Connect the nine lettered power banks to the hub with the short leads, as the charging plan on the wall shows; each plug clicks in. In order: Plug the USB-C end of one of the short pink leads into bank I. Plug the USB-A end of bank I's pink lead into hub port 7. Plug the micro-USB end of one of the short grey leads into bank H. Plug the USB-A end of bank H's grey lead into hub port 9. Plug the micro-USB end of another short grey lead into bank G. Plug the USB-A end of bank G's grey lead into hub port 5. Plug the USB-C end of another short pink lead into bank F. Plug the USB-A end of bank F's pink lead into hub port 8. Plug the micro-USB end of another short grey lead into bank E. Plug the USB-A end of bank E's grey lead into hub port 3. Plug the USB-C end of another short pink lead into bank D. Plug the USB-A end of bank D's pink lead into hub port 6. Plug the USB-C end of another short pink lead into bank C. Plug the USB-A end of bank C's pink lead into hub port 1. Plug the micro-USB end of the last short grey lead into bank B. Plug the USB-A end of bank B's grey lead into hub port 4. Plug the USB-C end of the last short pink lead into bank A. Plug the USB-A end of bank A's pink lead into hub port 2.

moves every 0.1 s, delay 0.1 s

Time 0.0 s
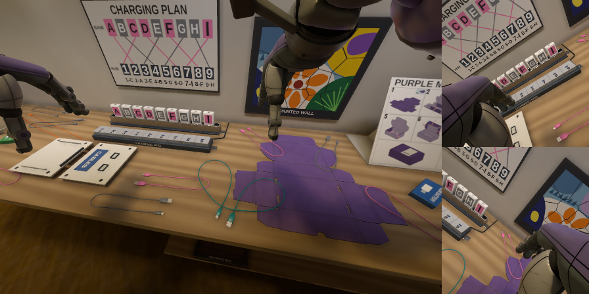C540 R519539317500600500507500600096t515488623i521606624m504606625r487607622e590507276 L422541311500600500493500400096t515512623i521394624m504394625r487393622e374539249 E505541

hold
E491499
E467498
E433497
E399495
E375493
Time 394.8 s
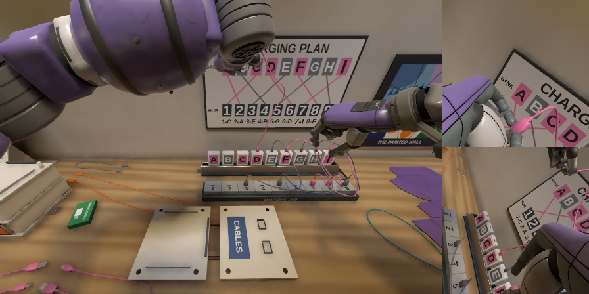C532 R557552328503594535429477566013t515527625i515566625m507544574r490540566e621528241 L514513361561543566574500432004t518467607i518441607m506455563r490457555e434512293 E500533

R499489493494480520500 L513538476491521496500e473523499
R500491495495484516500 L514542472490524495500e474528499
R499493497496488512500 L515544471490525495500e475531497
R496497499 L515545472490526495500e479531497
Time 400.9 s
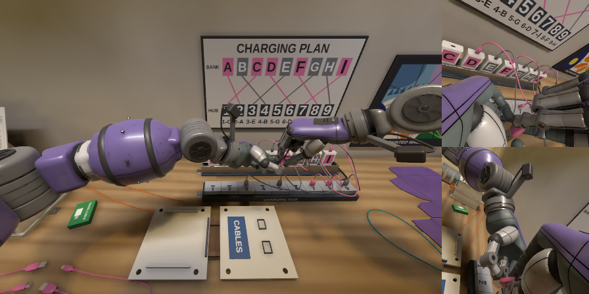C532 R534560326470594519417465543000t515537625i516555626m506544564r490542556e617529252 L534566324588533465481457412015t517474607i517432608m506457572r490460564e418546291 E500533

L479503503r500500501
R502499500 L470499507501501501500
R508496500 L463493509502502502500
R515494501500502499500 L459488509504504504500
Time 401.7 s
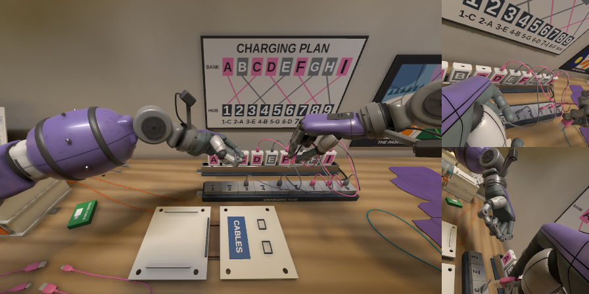C532 R542558328476594522419468550000t515537625i516555626m506545563r490543555e618529248 L508562327580547462476466409015t517474607i517432608m506456574r490460566e401543282 E500533

R510506514502526485500e495485508 L455488491517515517500
R509506514502526486500e492485514 L456489490517515517500
R510508515502526485500 L456489491517515517500
R510508515503527485500 L455488490518515517500
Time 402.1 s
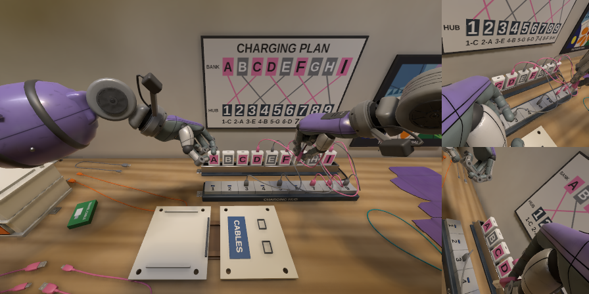C532 R548560332499596527433479571000t515537625i516555626m506545563r490543555e617523251 L492558324561569462466479408015t517474607i517432608m506456574r490460566e393536275 E500533

R510507516503527485500 L456490490517515516500
R510507515502526485500 L456490490517515516500
R510508516502526485500 L456490490517514516500
R509510516502526484500e467487538 L455489489518515517500
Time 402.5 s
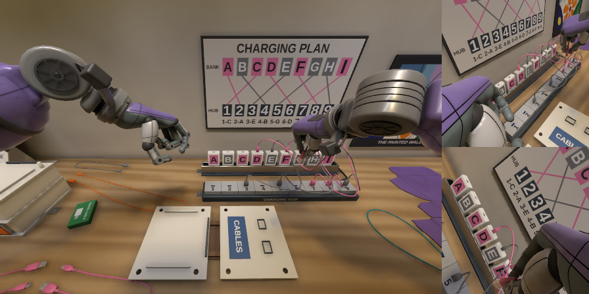C532 R554563339532592523465489593000t515537625i516555626m506545563r490543555e610518262 L470554320532591474449494415015t517474607i517432608m506456574r490460566e386533267 E500533

R509512515502525485500e465489536 L456490489517515517500
R508516512502520488500 L459491490515513515500e486494474
R505523508501513492500 L469494492512510512500
R502530504500507495500 L481496495508507508500
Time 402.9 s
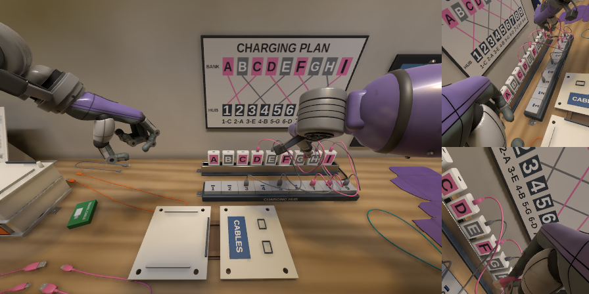C532 R559567345555583511495489599000t515537625i516555626m506545563r490543555e597514276 L451550316507600493433500426015t517474607i517432608m506456574r490460566e380530256 E500533

R501534501 L492499498
R501531500
R500524500 L500500500
R500516500
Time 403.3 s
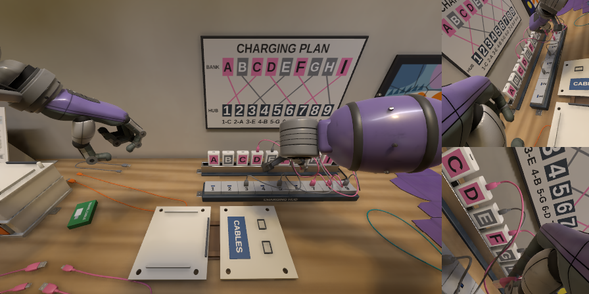C532 R560580346559581508501489599000t515537625i516555626m506545563r490543555e593520281 L446550315500600500429500430015t517474607i517432608m506456574r490460566e378530252 E500533

hold
hold
R500500500
hold
R500502500500500501500
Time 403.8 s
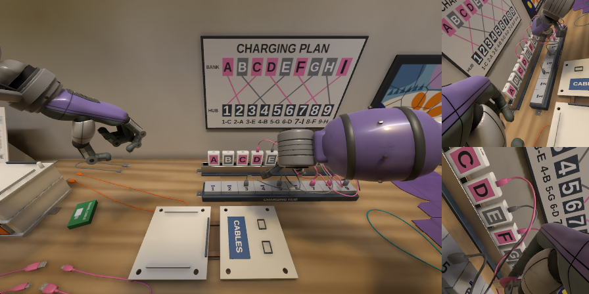C532 R559584346559581508501489599000t515537625i516555626m506545563r490543555e593522281 L446550315500600500429500430015t517474607i517432608m506456574r490460566e378530252 E500533

R500505500
R500509500501500503500e500502500
R500515500502500504500
R500517500502500505500
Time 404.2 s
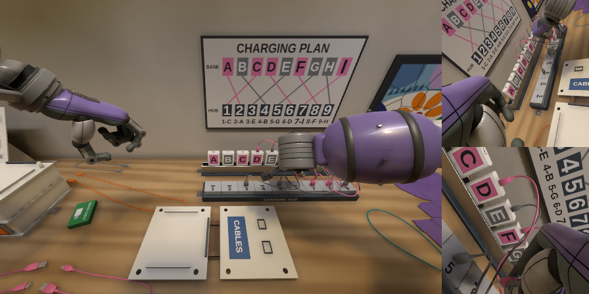C532 R559587346556582509501488599000t515537625i516555626m506545563r490543555e593523281 L446550315500600500429500430015t517474607i517432608m506456574r490460566e378530252 E500533

R501517500501500504500
R501513500501500503500
R501508500
R500504500
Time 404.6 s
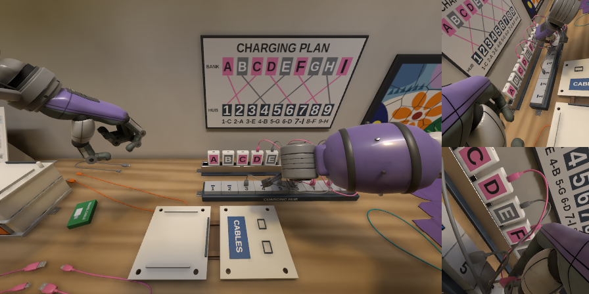C532 R559593346552585510502487599000t515537625i516555626m506545563r490543555e595526281 L446549315500600500429500430015t517474607i517432608m506456574r490460566e378530252 E500533

hold
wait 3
R501500500
hold
R500501500
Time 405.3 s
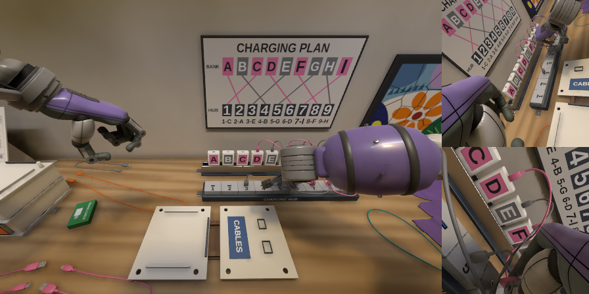C532 R559593346552585510502487599000t515537625i516555626m506545563r490543555e595527281 L446549315500600500429500430015t517474607i517432608m506456574r490460566e378530252 E500533

R500502500
R500503500
hold
R500502500
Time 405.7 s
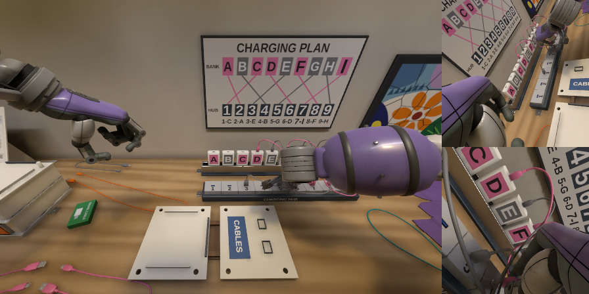C532 R560594346552585510502487599000t515537625i516555626m506545563r490543555e595527281 L446549315500600500429500430015t517474607i517432608m506456574r490460566e378530252 E500533

hold
hold
hold
R501503500500500506500
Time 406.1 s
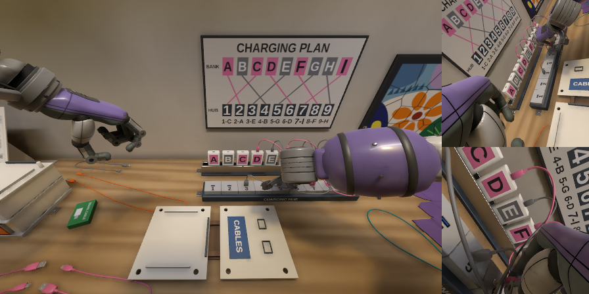C532 R560595346552585510502487599000t515537625i516555626m506545563r490543555e595528281 L446549315500600500429500430015t517474607i517432608m506456574r490460566e378530252 E500533

R502506500500500511500
R502505500500500509500
hold
hold
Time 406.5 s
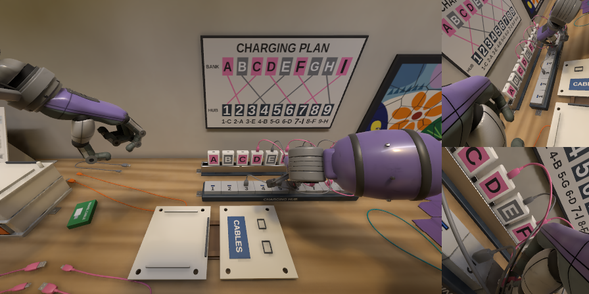C532 R560596346543590510503487599000t515537625i516555626m506545563r490543555e598529278 L446549315500600500429500430015t517474607i517432608m506456574r490460566e378530252 E500533

hold
R500501500501501500500t502516495i503484494r500500501
R500502500502502500500t503525490i505475489m500500501
R500504499504504500500t504533485i506468483
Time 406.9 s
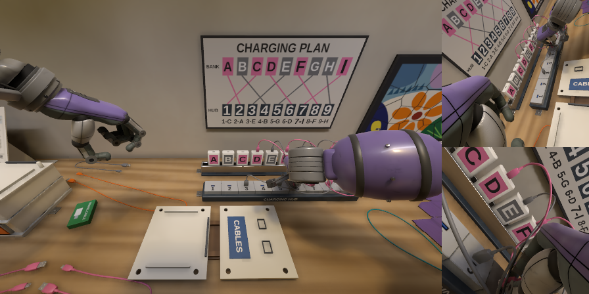C532 R560596346543590511504486599000t514538625i516555626m506545563r490543556e598529278 L446549315500600500429500430015t517474607i517432608m506456574r490460566e378530252 E500533

R500507498506507500500t505533484e495503505
R500509498506509500500
R500510499505510500500m500500499
R500512499505510499500r500500499
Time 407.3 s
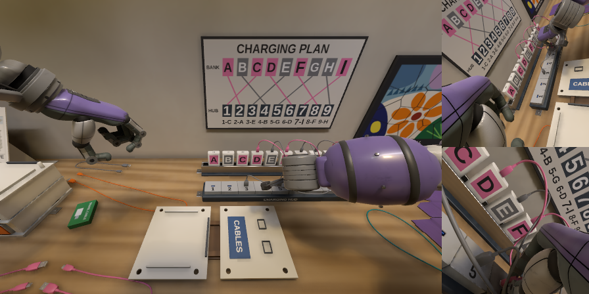C532 R560597346544589514514478597000t512540624i517555626m506545564r490543556e596530280 L446550315500600500429500430015t517474607i517432608m506456574r490460566e378530253 E500533

R500513498504510499500
R501514498504510499500
R501514498503509499500
R501514498503509499500
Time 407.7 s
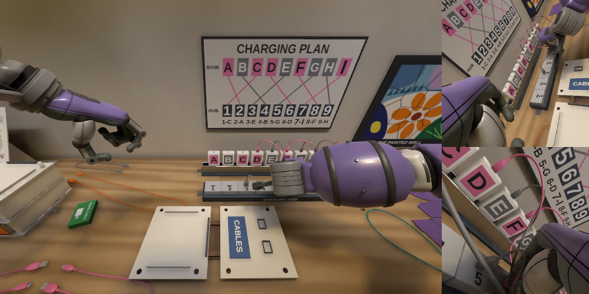C532 R559599346547587515527470592000t508542623i517555626m506545563r490543555e592533284 L446550315500600500429500430015t517474607i517432608m506456574r490460566e378530253 E500533

R502515498502508499500
R502514498500506499500
R503513499498502500500t511527488
R503508499495492501500e509495494
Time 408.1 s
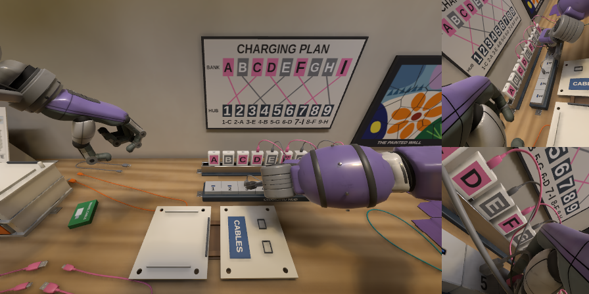C532 R559599346550585514534466587000t506544622i517556627m506545563r490543555e589536287 L446550315500600500429500430015t517474607i517432608m506456574r490460566e378530253 E500533

R504503499493483502500
R504502500494486501500
hold
hold
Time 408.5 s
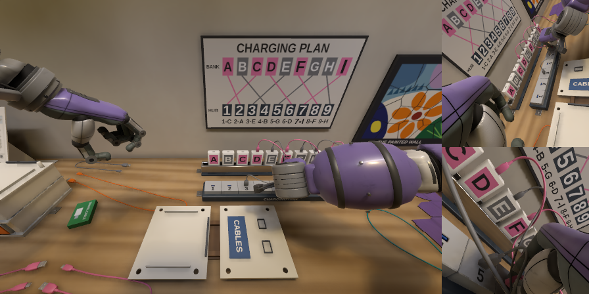C532 R559598345547587516521471594000t507543623i517556627m506545563r490543555e593533283 L446549315500600500429500430015t517474607i517432608m506456574r490460566e378530252 E500533

hold
R501501500497497501500t510525489i505469484
R500499499496494501500t510520492i504473488
R500499499497495501500t509514495i503480491m500500502r500499503
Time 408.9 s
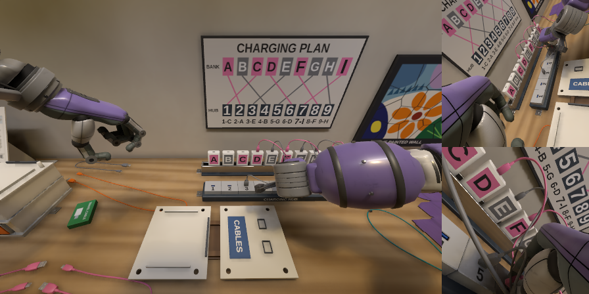C532 R559598345546588515519474595000t508543623i517556627m506545563r490543555e594532283 L446549315500600500429500430015t517474607i517432608m506456574r490460566e378530252 E500533

Rt507501499i500493496m500499504r500499505
R500500500499499500500t506491501i499503498m500499509r500496508
Rt507490502i500503499m500499506r500497508
Rt506490501i500503499r500499508
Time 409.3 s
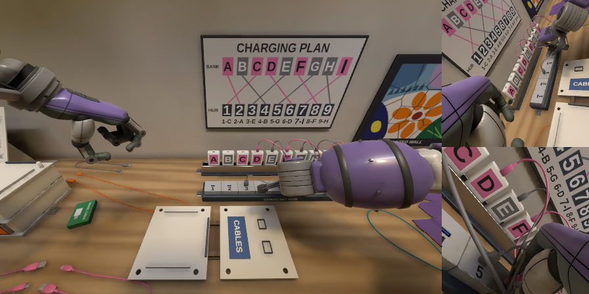C532 R559598345545588515515476596000t513538623i516559626m506544569r490540561e595532281 L446549315500600500429500430015t517474607i517432608m506456574r490460566e378530252 E500533

R499500500t504491501i500503499m500500503r500501507
R498498500499500499500t503487501i499508499m500500504r500502506
R497496500497498497500t503487501i499506500m500500504
R494491501493495492500t502489501i499504501r499501501
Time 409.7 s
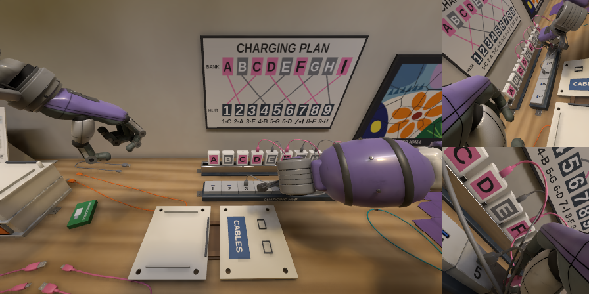C532 R558597345546588515515476596011t516528624i515565624m507543574r490540569e595531281 L446549315500600500429500430015t517474607i517432608m506456574r490460566e378530252 E500533

R493488503490493487500t500496500i500500501
R493488503490493486500t498503500m500500499r500499497
R496492502492495489500e487489508
R498496501495497494500t498505500i500498500m500500498r500500497e493492503
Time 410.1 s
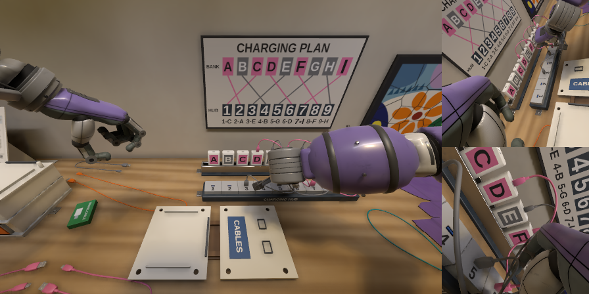C532 R556593345557581510504486599018t517522624i515567626m507543575r490541569e590527284 L446549315500600500429500430015t517474607i517432608m506456574r490460566e378530252 E500533

Rm500500498r500500497e496495502
Rt500503499i500498499r500500497
Ri500498499
Rt500502500
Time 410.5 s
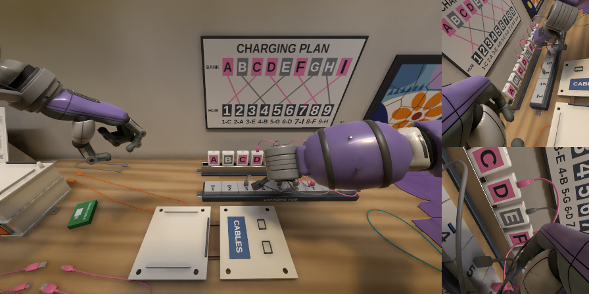C532 R556592346561579508501490599011t515528624i515564625m507544572r490540564e588525286 L446550315500600500429500430015t517474607i517432608m506456574r490460566e378530252 E500533

hold
R499496499t500504500i500496500m500500499r500500499 L501500499500502500500t500499500i500501500
R497487499t500504499m500500497r500501498 L502501496500507500500t500496499i500503499m500500499r500500499
R497473500t500502499i500497500r500501497 L505503493500514500500t500499500i500501500m500500501r500500501
R498456500t500496501i500505501m499500502r500500503 L507504489500522500500t500497499i500503499m500500499r500500499
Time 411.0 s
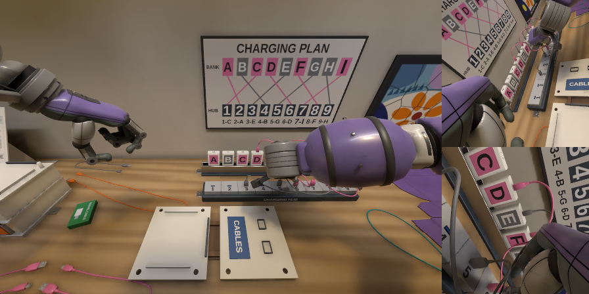C532 R555589345561579508501490599006t515532624i516561625m507544570r490541563e588524285 L446550314500600500424500435012t517472606i517433607m506456573r490460565e378530252 E500533

R499444500m500499503e503472490 L509505487500527500500t500501500i500501500m500500501r500500501
R500450499m500499503e502473490 L507504488500524500500t500498499i500503499m500500499r500500499
R500472500t500499500m500500502e502486494 L504503493t500501501i500499501m500500501r500500501
L501501498500504500500i500499501
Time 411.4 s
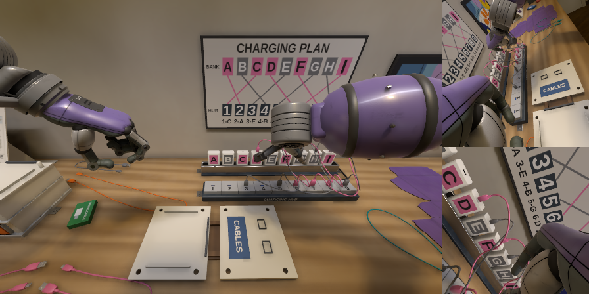C532 R555569345561579508501490599012t515527625i516566626m507543573r490540566e590515282 L449551309500600501407500463010t517471606i518435607m506456574r490460566e379532254 E500533

hold
R500501500 Lt500501500
R500500500 L500500500500500500500
R499494500 L501501498500504500500
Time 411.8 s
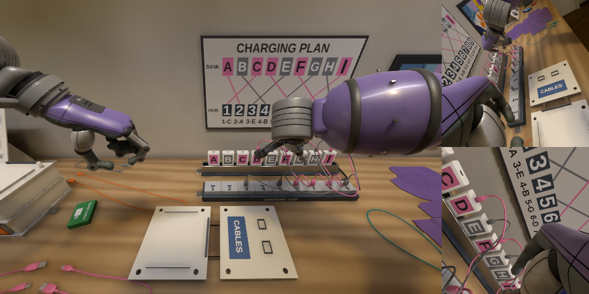C532 R555568345561579508501490599012t515528624i516566626m506543574r490540566e590514281 L449552309500600501407500464012t517472607i518434608m506456574r490460566e379532254 E500533

R497487500 L503502496500509500500
R501477498500501500500t500499500i500501500 L505503492500517500500
R509470496500502500500 L508504488500524500500
R524471493500505501500 L509505486499528500500
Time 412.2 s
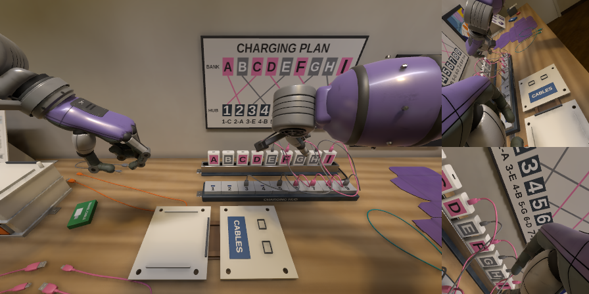C532 R555562345561579507502490599013t515527624i516567626m506543574r490540566e590512281 L451553307500600501402500480012t517472607i518434608m506456574r490460566e379533256 E500533

R539480489500507500500e522494478 L510506485499530500500
R548487487500509500500e527499474 L510505485499531500500
R550489486500510500500e527503473 L510505485500531500500
R551490485500510501500e526505472 L510506485500531500500
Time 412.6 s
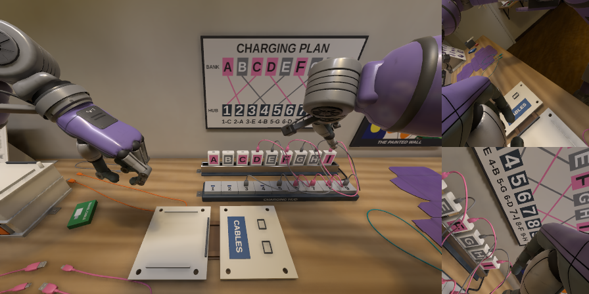C532 R568554341561579502510490599013t515527624i516567626m506543574r490540566e598510273 L454555301500600500401500517012t517472607i518434608m506456574r490460566e383535262 E500533

R550490485500509500500e526512473 L510506486500531500500
R542492488500508500500e520515480 L510505485500530500500
R532495491500506500500 L510506485499530501500
R518497495500504500500 L510506485500531501500e519501521
